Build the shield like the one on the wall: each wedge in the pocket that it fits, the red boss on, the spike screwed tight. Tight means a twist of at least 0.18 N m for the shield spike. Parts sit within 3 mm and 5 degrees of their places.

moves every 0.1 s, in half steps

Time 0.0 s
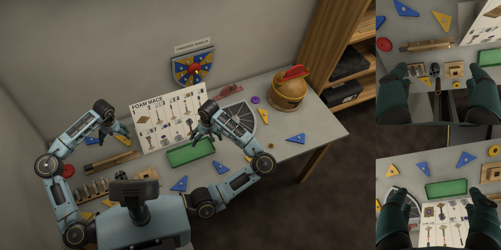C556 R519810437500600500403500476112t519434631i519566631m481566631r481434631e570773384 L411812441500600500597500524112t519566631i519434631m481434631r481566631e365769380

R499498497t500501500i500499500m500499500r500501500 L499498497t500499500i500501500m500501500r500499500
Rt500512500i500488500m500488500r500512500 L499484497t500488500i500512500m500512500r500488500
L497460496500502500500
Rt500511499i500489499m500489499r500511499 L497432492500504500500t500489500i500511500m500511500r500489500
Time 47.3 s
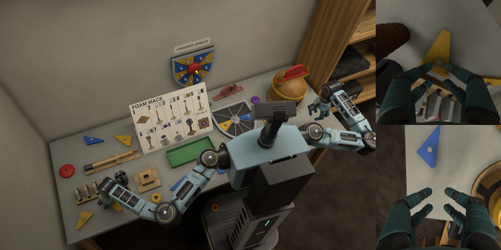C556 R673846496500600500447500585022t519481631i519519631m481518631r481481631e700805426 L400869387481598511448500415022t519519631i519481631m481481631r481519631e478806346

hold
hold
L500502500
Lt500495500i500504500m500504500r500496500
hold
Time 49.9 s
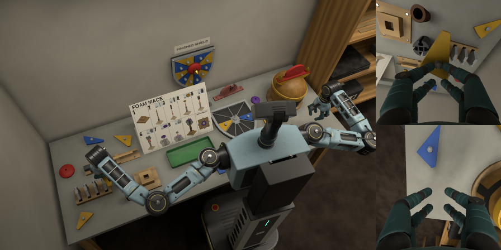C556 R673846496500600500447500585022t519481631i519519631m481518631r481481631e700804426 L401827409487598518418500443012t519514631i519486631m481487631r481512631e467795354

L559488671500542500500
L583496663501540498500
L603498653503540499500
L622500637503540499500
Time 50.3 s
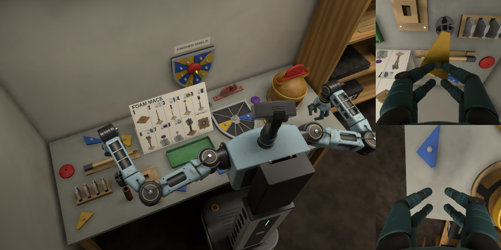C556 R673846496500600500447500585022t519481631i519519631m481518631r481481631e700805426 L413826435492598520407500463012t519514631i519486631m481487631r481512631e461793363

L638500623503538499500
L650500607501538498500e484498532
L660500596501538498500e481498535
L666500583501538498500e481498540
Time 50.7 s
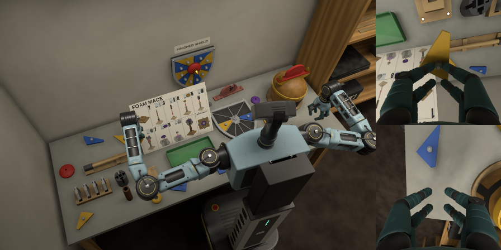C556 R673846496500600500447500585022t519481631i519519631m481518631r481481631e700805426 L432826450495598521402499480012t519514631i519486631m481487631r481512631e457793369

L672498577501538498500e480494546
L675498570501538498500e477492556
L676498564501540498500
L677500562501540498500
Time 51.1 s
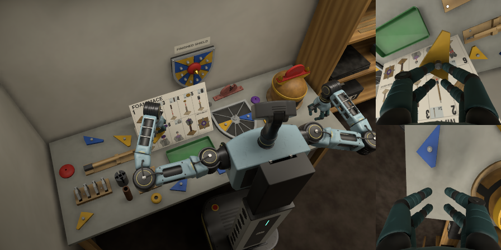C556 R673846496500600500447500585022t519481631i519519631m481518631r481481631e700805426 L459826463499598522400499500012t519514631i519486631m481487631r481512631e454791377

L678500560501540498500
L678500560502538496500
L678500560502538496500e493478632
L676500564502538496500
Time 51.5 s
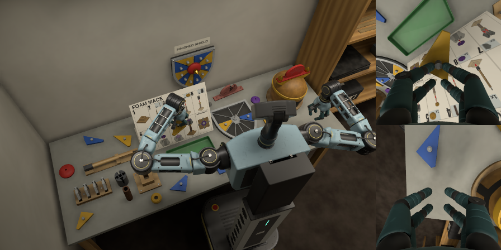C556 R673846496500600500447500585022t519481631i519519631m481518631r481481631e700805426 L490826475505598521403500523012t519514631i519486631m481487631r481512631e451789395

L674500567501538498500t500498499i500502500
L672500571501536498500
L671498574501536498500
L671498579501534498500e575476666
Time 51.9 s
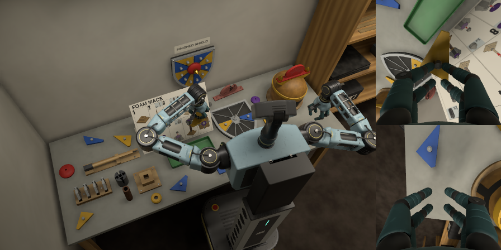C556 R673846496500600500447500585022t519481631i519519631m481518631r481481631e700804426 L516826486509598519409500542012t519513631i519485631m481487631r481512631e455785421

L669498582501532498500
L666500588503528499500
L663498591504526497500
L661500594504522497500
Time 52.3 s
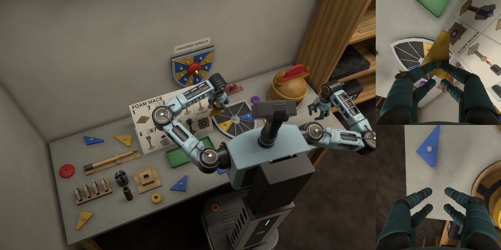C556 R673846496500600500447500585022t519481631i519519631m481518631r481481631e700805426 L539826499511598517416500554012t519513631i519485631m481487631r481512631e470782446

L660500596504518497500
L658500600504514497500
L656504600
L645528595
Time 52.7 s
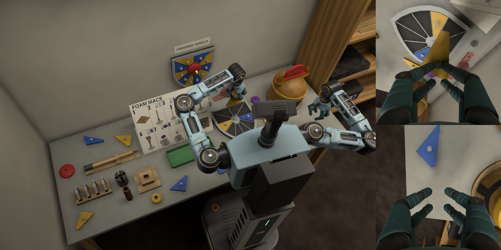C556 R673846496500600500447500585022t519481631i519519631m481518631r481481631e700805426 L566826517513598516421501562012t519513631i519486631m481487631r481512631e494782462

L631558586503498499500
L603592568503492499500
L572612548504488500500
L541614529504486500500
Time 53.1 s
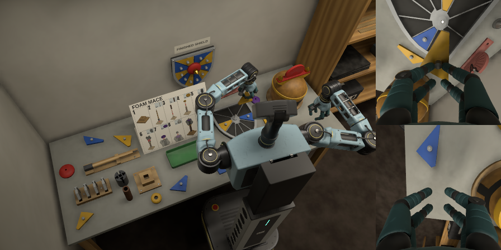C556 R673846496500600500447500585022t519481631i519519631m481518631r481481631e700805426 L583840528513598516419501559012t519513631i519486631m481487631r481512631e517787467

L519606516504488500500
L507586508504490500500
L501568503503492499500
L499546502
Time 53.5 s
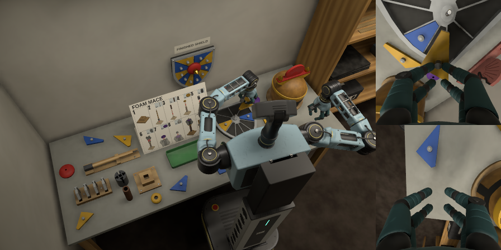C556 R673846496500600500447500585022t519481631i519519631m481518631r481481631e700805426 L584854530512598518416500555012t519513631i519486631m481487631r481512631e522794467

L498532499
hold
hold
hold
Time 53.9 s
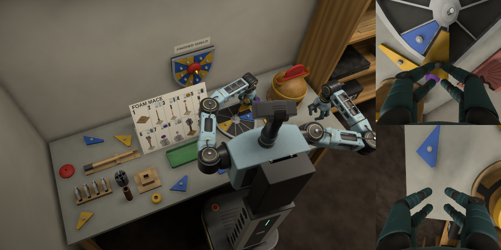C556 R673846496500600500448500585022t519481631i519519631m481518631r481481631e700805426 L584857530512598518416500554012t519513631i519486631m481487631r481512631e522796467

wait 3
L497498496
L496498494
hold
hold
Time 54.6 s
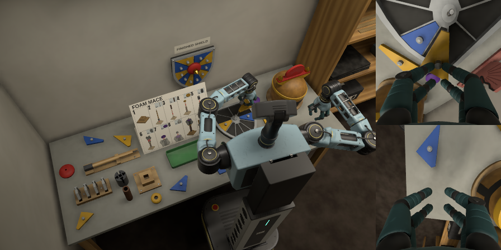C556 R673846496500600500447500585022t519481631i519519631m481518631r481481631e700805426 L584857529512598518416500554012t519513631i519486631m481487631r481512631e521796467

hold
hold
L499514497
L499530497
L499544497
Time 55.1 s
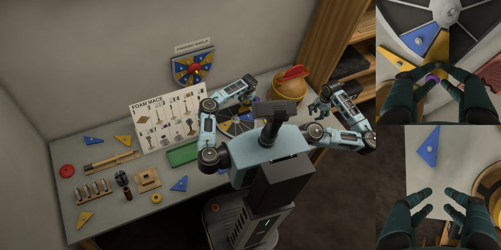C556 R673846496500600500447500585022t519481631i519519631m481518631r481481631e700805426 L584860529512598518416500554012t519513631i519486631m481487631r481512631e522797467

L499548497
L499542497
L499536497
L497526496
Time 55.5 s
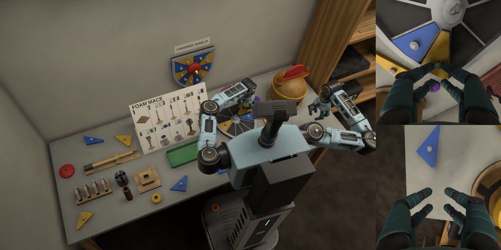C556 R673846496500600500447500585022t519481631i519519631m481518631r481481631e700805426 L584866529512598518416500554012t519513631i519486631m481487631r481512631e523800467

L497520496
L497514496
L498510499
hold
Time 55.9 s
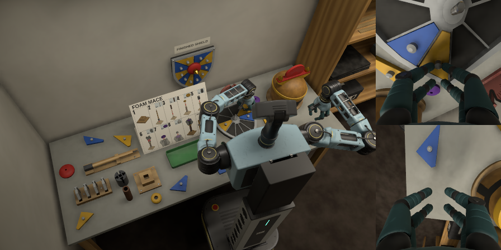C556 R673846496500600500447500585022t519481631i519519631m481518631r481481631e700805426 L584869529512598518416500554012t519513630i519486631m481487631r481512631e523802467

L499502497
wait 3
Lt500499500i500501500
Lt500499500i500501500
Lt500502500i500498500m500498500r500502500
Lt500504500i500495500m500495500r500505500
Li500496500
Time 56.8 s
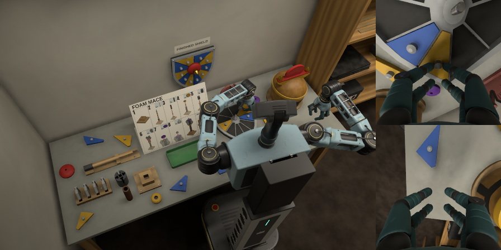C556 R673846496500600500447500585022t519481631i519519631m481518631r481481631e700805426 L584869529512598518416500554017t519516631i519484631m481485631r481515631e523802467

Lm500497500r500503500
Li500498500
Li500498500
L499484497501504498500i500498500
L497458496503508499500
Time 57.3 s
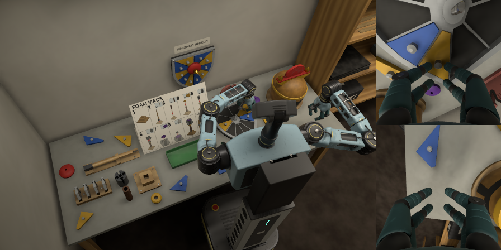C556 R673846496500600500447500585022t519481631i519519631m481518631r481481631e700805426 L584868529512598518416500555021t519518631i519481631m481483631r481517631e523802467

L490424488503516499500m500499500r500501500
L480392472502526501500t500501500r500502500
L460386445500536500500i500501500m500498500
L436402413500546500500
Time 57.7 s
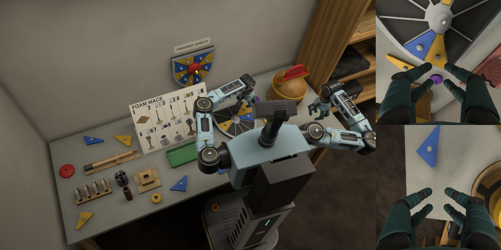C556 R673846496500600500447500585022t519481631i519519631m481518631r481481631e700805426 L582855526514597518423500564022t519518631i519480631m481482631r481518631e515795467

L410434387498554499500
L391464371498560499500
L378484367498564499500
L371494368497566501500
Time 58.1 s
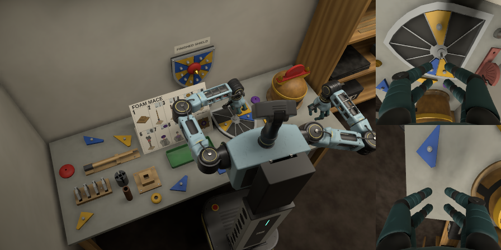C556 R673846496500600500447500585022t519481631i519519631m481518631r481481631e700805426 L565847506520597513449499586021t519519631i519481631m481481631r481519631e491791461

L366500373496566503500e362498413
L362502377496568509500
L359502382494566513500
L355504387495566520500
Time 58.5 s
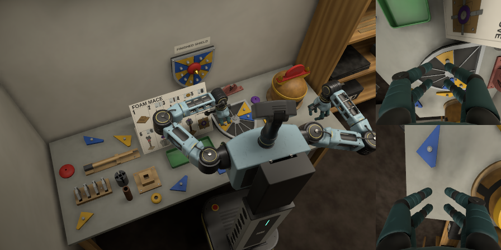C556 R673846496500600500448500585022t519481631i519519631m481518631r481481631e700805426 L544847487519598505482499598021t519519631i519481631m481481631r481519631e470791446

L352504392495564524500
L349504395497562525500
L346504400498558526500
L343504403500556522500
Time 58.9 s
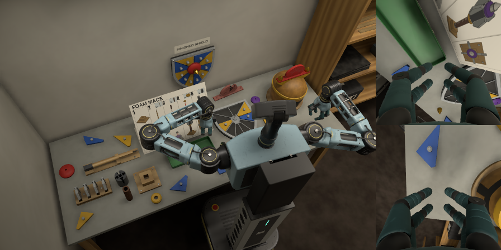C556 R673846496500600500447500585022t519481631i519519631m481518631r481481631e700805426 L521847471508600500515499599021t519519631i519481631m481481631r481519631e457790427

L340504409502552519500
L336502411500550513500
L334502417498546508500
L331500422497544505500
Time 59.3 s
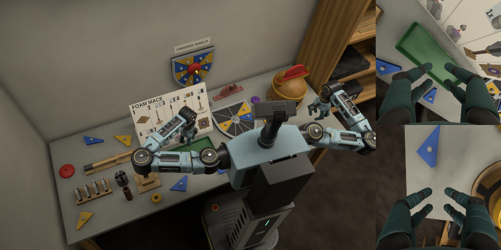C556 R673846496500600500447500585022t519481631i519519631m481518631r481481631e700805426 L495848457501600500540499591021t519519631i519481631m481481631r481519631e451792398

L328500427498540504500
Re500500500 L327500431499538502500e536512353
L326500437499534502500
L322500444499532502500
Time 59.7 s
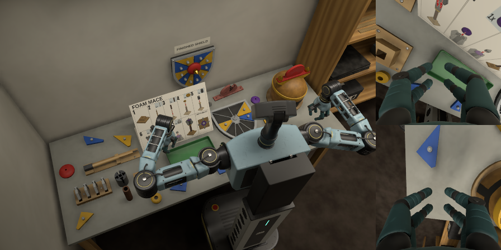C556 R673846496500600500447500585022t519481631i519519631m481518631r481481631e700805426 L472848448501600500556499583021t519519631i519481631m481481631r481519631e456793373

L322494453499530502500
L320482463499530502500
L320472477499530502500e499502506
L320468495499530502500
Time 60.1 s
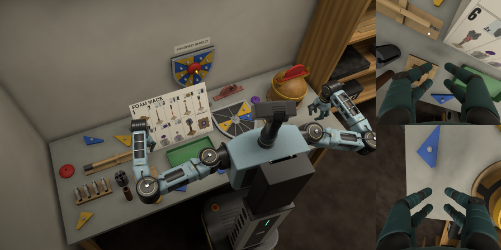C556 R673846496500600500447500585022t519481631i519519631m481518631r481481631e700805426 L441845442502600500570499571021t519519631i519481631m481481631r481519631e458793367

L327472522499530502500
L337480556500532504500
L363494593500536504500
L398510626498538504500
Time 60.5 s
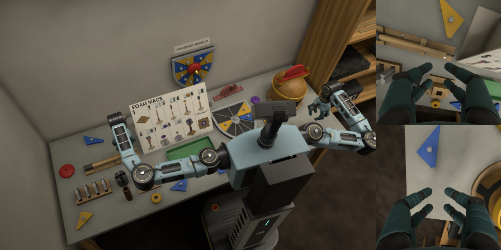C556 R673846496500600500447500585022t519481631i519519631m481518631r481481631e700805426 L416842450502600499582499558021t519519631i519481631m481481631r481519631e453792381

L437532638499540502500
L468560629501538503500
L488578601503532504500
L497586565502526505500
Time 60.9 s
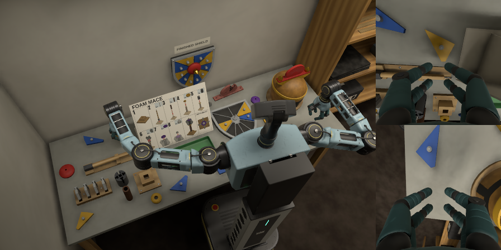C556 R673846496500600500447500585022t519481631i519519631m481518631r481481631e700805426 L410851469502600499591499541021t519519631i519481631m481481631r481519631e451792404

L500580536503518504500e504512542
L501568516503512504500e503514526
L501552507501508503500e504506511
L500536500e502506505
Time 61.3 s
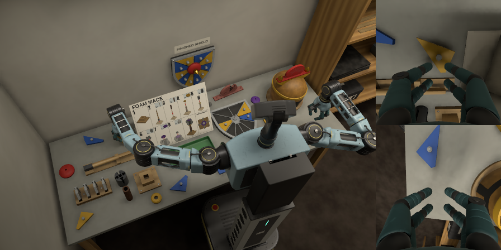C556 R673846496500600500447500585022t519481631i519519631m481518631r481481631e700805426 L410862472500600499594500534021t519519631i519481631m481481631r481519631e452795410

L501522498e502506505
L501510498502502501500
hold
hold
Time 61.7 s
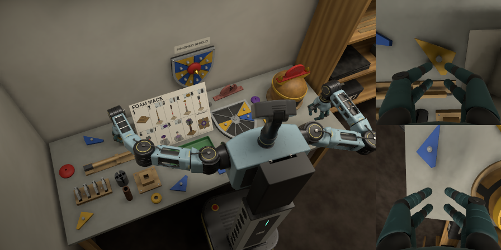C556 R673846496500600500447500585022t519481631i519519631m481518631r481481631e700804426 L410864473500600499594500533021t519519631i519481631m481481631r481519631e452795410

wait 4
L503500499
hold
hold
hold
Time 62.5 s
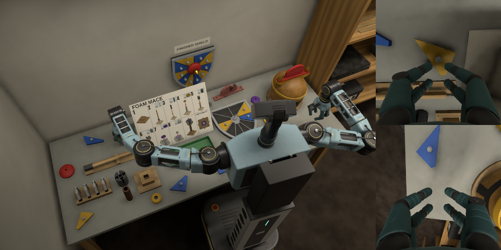C556 R673846496500600500447500585022t519481631i519519631m481518631r481481631e700804426 L410864473500600500594500533021t519519631i519481631m481481631r481519631e452795410

L502512501
L501526503500498500500
L501538503
L502544501
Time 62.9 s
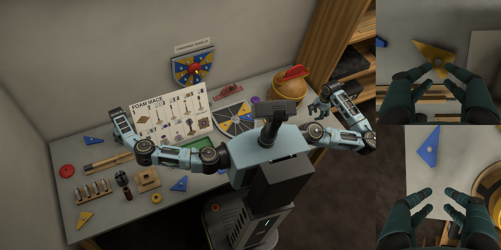C556 R673846496500600500447500585022t519481631i519519631m481518631r481481631e700804426 L410868473500600499594500534021t519519631i519481631m481481631r481519631e452796411

L500536500
L501528498
hold
hold
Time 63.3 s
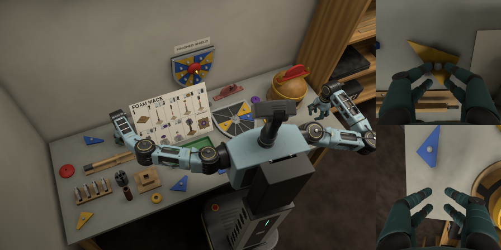C556 R673846496500600500447500585022t519481631i519519631m481518631r481481631e700804426 L410872473500600499594500534021t519519631i519481631m481481631r481519631e452798412

hold
L501500498t500496500i500504500m500504500r500496500
hold
Lt500496500i500505500m500504500
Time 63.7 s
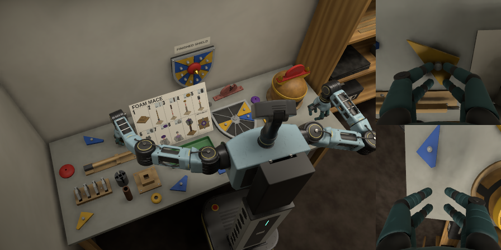C556 R673846496500600500447500585022t519481631i519519631m481518631r481481631e700804426 L410873473500600499594500534016t519516631i519484631m481483631r481517631e452798412

Lt500499500i500501500m500501500r500499500
Lt500499500i500502500m500502500r500498500
hold
hold
Lt500498500i500502499
Lm500501500r500499500
Li500503499
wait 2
L501472498
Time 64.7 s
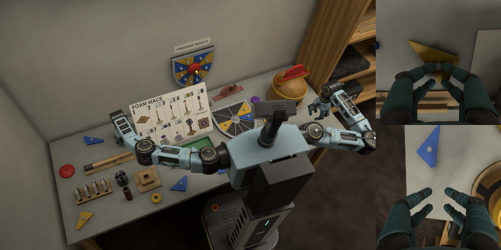C556 R673846496500600500447500585022t519481631i519519631m481518631r481481631e700804426 L410873473500600500594500534012t519514631i519486631m481487631r481513631e452798412

L501440498500498500500t500498499
L501396498500494500500
L501362498500490500500
L502338492500484500500
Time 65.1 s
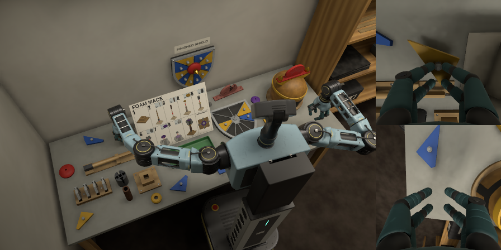C556 R673846496500600500447500585022t519481631i519519631m481518631r481481631e700804426 L410860473500600500593500536012t519514631i519486631m481487631r481513631e452795410

L503326484500480500500
L510324467498476499500
L516328450498474499500
L531344424498474499500
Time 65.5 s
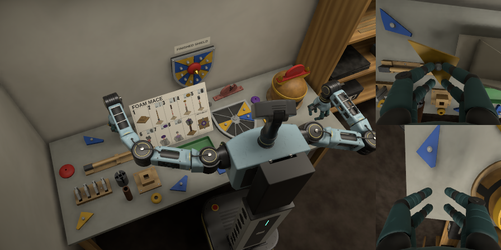C556 R673846496500600500448500585022t519481631i519519631m481518631r481481631e700804426 L411836471500600500589500545012t519514631i519486631m481487631r481513631e451788405

L553366406498478499500
L588402401498480499500
L623436411498484499500
L653466441499486497500
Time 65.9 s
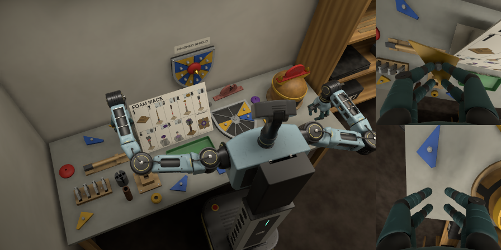C556 R673846496500600500447500585022t519481631i519519631m481518631r481481631e700804426 L420816458499600500583500556012t519514631i519486631m481487631r481513631e451788390

L670482472499490497500
L680492501
L681498521497496496500
L680502537497500496500
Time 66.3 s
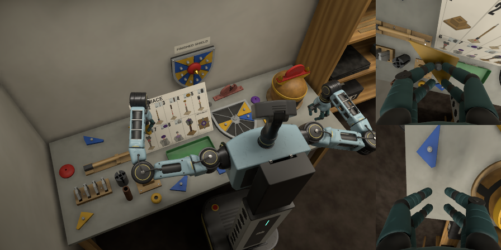C556 R673846496500600500448500585022t519481631i519519631m481518631r481481631e700804426 L449813454498600500580501560012t519514631i519486631m481487631r481513631e452789385

L679504547
L677506557500506496500e496472589
L676508564500508496500e501464607
L674508567500510496500e510456621
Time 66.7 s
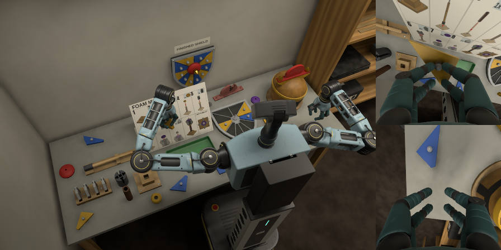C556 R673846496500600500447500585022t519481631i519519631m481518631r481481631e700804426 L476814464499600500581501559012t519514631i519486631m481487631r481513631e451785397

L672510568499510497500
L670512572499512497500
L671512574501512498500
L670510576502514496500e569462650
